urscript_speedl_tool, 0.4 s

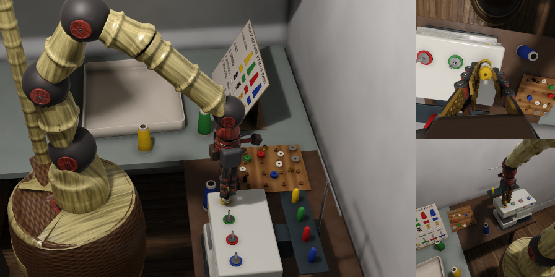R 51 1243 1124, -1 100 1, -29 -1 96, 24. Base. Camera 1521, 0 69 73, 100 0 0

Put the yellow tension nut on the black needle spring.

speedl(in_tool([0.002, 0.000, 0.000, -0.01, -0.01, 0.13]), a=5)
rq_move(179)
set_base([0.000, 0.000, 0.000])
